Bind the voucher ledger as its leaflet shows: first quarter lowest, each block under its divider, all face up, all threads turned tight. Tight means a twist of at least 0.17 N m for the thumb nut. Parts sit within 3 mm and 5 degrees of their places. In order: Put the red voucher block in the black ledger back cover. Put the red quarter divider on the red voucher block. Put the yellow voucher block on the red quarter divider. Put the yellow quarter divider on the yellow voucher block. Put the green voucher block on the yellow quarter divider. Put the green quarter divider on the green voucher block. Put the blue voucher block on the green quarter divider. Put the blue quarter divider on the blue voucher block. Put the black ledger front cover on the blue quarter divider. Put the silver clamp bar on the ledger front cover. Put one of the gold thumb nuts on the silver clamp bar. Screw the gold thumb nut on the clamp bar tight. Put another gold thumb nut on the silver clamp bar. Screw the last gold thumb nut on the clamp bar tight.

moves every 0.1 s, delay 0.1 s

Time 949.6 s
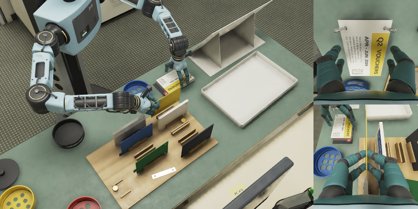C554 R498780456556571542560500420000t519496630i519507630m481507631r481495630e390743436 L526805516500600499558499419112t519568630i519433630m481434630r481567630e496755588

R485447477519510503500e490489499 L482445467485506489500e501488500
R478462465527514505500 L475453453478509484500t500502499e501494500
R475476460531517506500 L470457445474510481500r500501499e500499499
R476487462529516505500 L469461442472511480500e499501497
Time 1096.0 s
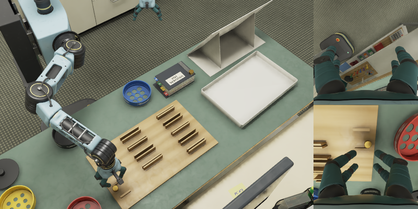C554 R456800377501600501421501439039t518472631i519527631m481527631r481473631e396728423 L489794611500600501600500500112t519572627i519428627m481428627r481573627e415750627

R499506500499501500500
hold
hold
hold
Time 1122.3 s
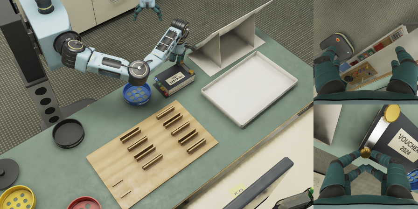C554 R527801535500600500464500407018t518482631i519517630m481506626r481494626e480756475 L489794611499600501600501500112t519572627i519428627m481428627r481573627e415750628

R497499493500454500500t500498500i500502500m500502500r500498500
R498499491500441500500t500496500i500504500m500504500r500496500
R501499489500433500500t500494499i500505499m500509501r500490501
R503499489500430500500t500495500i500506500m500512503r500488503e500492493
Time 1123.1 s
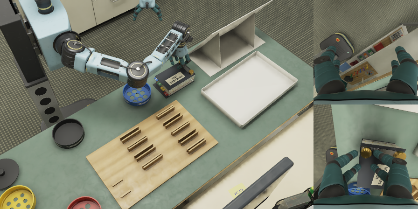C554 R529801530500600500584500446032t518476631i519524631m481521630r481479630e480753471 L489794611500600501600500500112t519572627i519428627m481428627r481573627e415750628

R510499499500429500500
R510499501500429500500
R509499503500429500500r500499500
R508499506500429500500
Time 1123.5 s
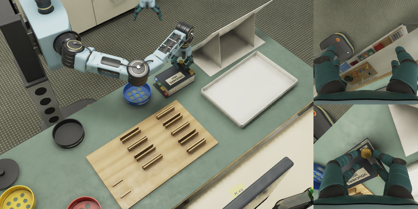C554 R533801529499600500596501526031t518476631i519523631m481524631r481477631e481752474 L489794611500600501600500500112t519572627i519428627m481428627r481573627e415750628

R507499507500429499500e503494513
R505499509500428499500e503492513
R503499510500428499500
R501498511500429500500
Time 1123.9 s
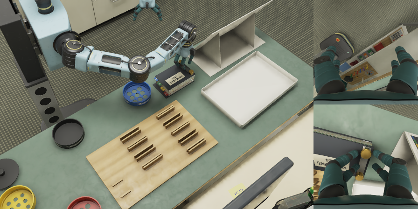C554 R536801532500600500535500594031t518476631i519523631m481524631r481476631e482750478 L489794611500600501600500500112t519572627i519428627m481428627r481573627e415750628

R499499512500429500500
R497499511500429500500
R494499511500429499500
R492499510500429499500
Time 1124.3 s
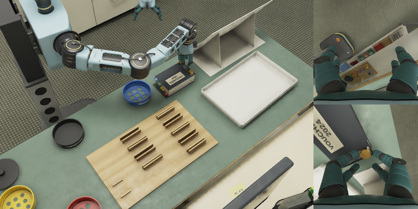C554 R536801535499600500463500593031t518476631i519523631m481524631r481476631e482750481 L489794611500600501600500500112t519572627i519428627m481428627r481573627e415750628

R490499508500429500500e500497502
R489499506500429500500e500496499
R488499504500429500500
R488499502500429500500
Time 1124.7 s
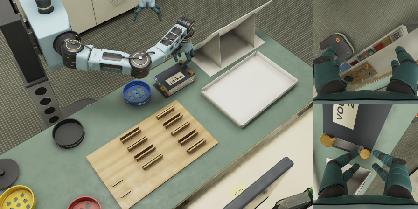C554 R533801538500600500406500535031t518476631i519523631m481524631r481476631e482749480 L489794611500600501600500500112t519572627i519428627m481428627r481573627e415750628

R488499499500429500500
R488499497500430500500t500504500i500496500m500495500r500505500
R489499496500439500500
R492499496500453500500t500504500i500496500
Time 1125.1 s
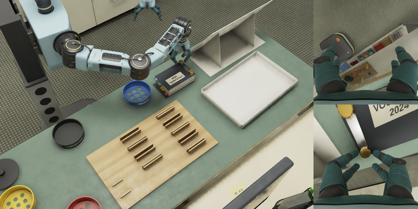C554 R530801538501600500411500455028t518478631i519522631m481522631r481478631e482749477 L489794611500600501600500500112t519572627i519428627m481428627r481573627e415750628

R496499498500483500500t500504500i500496500m500496500r500505500
R500499501500512500500t500499500i500496500m500496500e501497504
R504499504500541500500t500504499i500494498m500493498r500507498
R507499504500558500500t500516494i500478490m500478490r500522490
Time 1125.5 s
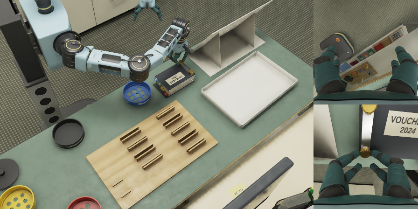C554 R529801538501600500416500447022t518480631i519518631m481516631r481485631e482749477 L489794611500600501600500500112t519572627i519428627m481428627r481573627e415750628

R509499503500567500500t500526487i500465479m500466479r500534479
R510499501500570500500t500526487i500464478m500470480r500530480
R510499498500571500500t500525488i500466480m500477485r500523485
R509499496500572500500t500523490i500467481m500479487r500521487e501499508
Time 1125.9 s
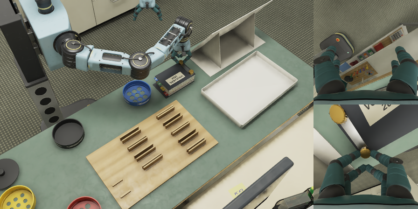C554 R533801538500600500403500523017t518483630i519516630m481505626r481495626e482750481 L489794611500600501600500500112t519572627i519428627m481428627r481573627e415750628

R508499494500572500500t501522491i500468483m500480488r500519488
R506499492499571500500t501521491i500469484m500481489r500519489
R504499491499571500500t501520492i500470485m500482490r500518490
R502499489500571500500t500519492i500471485m500484490r500516490
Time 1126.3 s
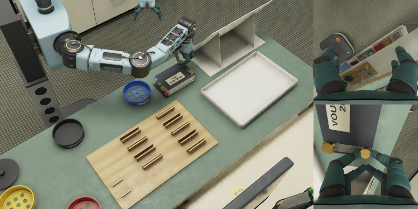C554 R536801536499600500444500583018t519483630i519517630m481505626r481495627e482750481 L489794611500600501600500500112t519572627i519428627m481428627r481573627e415750628

R500499489500571499500i500472486m500485491r500516491
R497499488500571499500t500518493i500474487m500486492r500514492e500501492
R495499489499571500500t500517494i500474488m500486493
R493499489500571500500i500475488m500487493r500513493
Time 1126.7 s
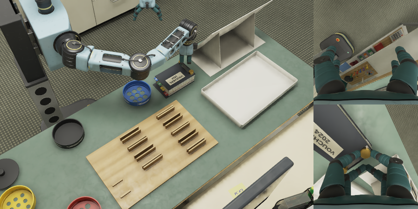C554 R536801533500600500524500597018t518483630i519517630m481506627r481495627e482750478 L489794611500600501600500500112t519572627i519428627m481428627r481573627e415750628

R491499491500571501500t500516494
R489499492500571500500t500515494i500476489m500488494r500511494
R488499494500571500500t501514495i500478490m500490495r500510495e498504491
R487499497500571500500t501513495i500479491m500491495r500509495e498503492
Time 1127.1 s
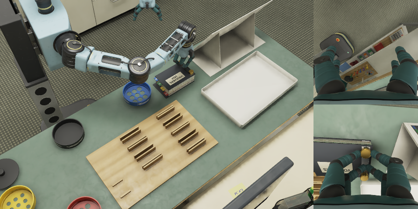C554 R534801530500600500588500547018t518483630i519517631m481506627r481495627e481752474 L489794611499600501600501500112t519572627i519428627m481428627r481573627e415750628

R486499499500571501500t501512496m500492496r500508496e498503494
R486499502500572501500t500512496i500480492e499504498
R487499504500572501500e499504499
R488499506500571500500t500511496i500480492m500493497r500507497
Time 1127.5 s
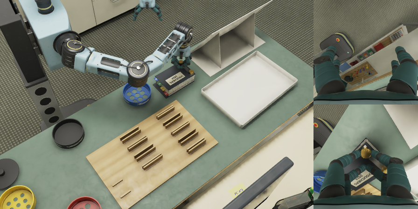C554 R530801529500600500594500466018t519483630i519518631m481506627r481495627e480753471 L489794611499600501600501500112t519572627i519428627m481428627r481573627e415750628

R490499508500571500500i500481492
R492499510500571500500m500494497r500506497
R494499511500571500500t500510497i500482493
R496499511500569500500e501505511
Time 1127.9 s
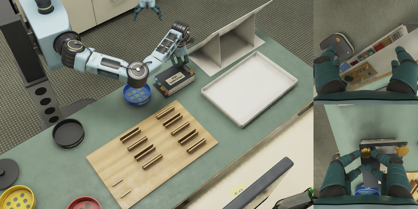C554 R527801532500600500538500407018t519483630i519518631m481506627r481494627e480755473 L489794611500600501600500500112t519572627i519428627m481428627r481573627e415750628

R497500510500561500500e502502511
R499499508500549500500i500483493m500495497r500505497
R499499505500531500500t500510497i500484494m500495498r500505498
Rm500496498r500504498
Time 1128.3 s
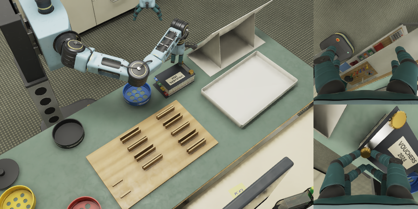C554 R527801535500600500471500404019t518482631i519517631m481506627r481494627e480756475 L489794611500600501600500500112t519572627i519428627m481428627r481573627e415750628

hold
hold
Rt500506498i500489496m500501500r500499500
Rt500507498i500488496m500499500r500501500
R498498499500493500500t500504499i500494498m500499500r500501500
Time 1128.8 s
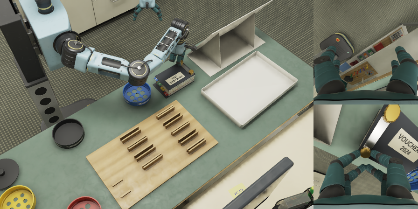C554 R527801535500600500464500407019t518482631i519517631m481507628r481493628e480756475 L489794611500600501600500500112t519572627i519428627m481428627r481573627e415750628

R498496497500481500500t500501500i500499500m500499500r500501500
R498495495500464500500t500498500i500502500m500501500r500499500
R498495492500448500500t500496500i500504500m500504500r500496500
R499497490500436500500t500494499i500506499m500510501r500489501
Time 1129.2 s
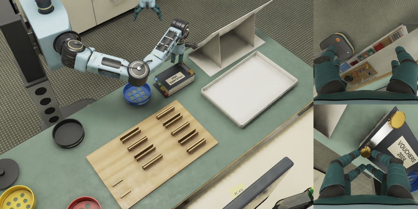C554 R527800534500600500497500400025t519479631i519520631m481509628r481492628e480755474 L489794611500600501600500500112t519572627i519428627m481428627r481573627e415750628

R501499489500431500500t500496500i500506500m500512502r500487502e500493493
R504500490500429500500t500499500i500502500m500511502r500489502
R506499492500429500500m500508502r500492502
R508499493500429500500
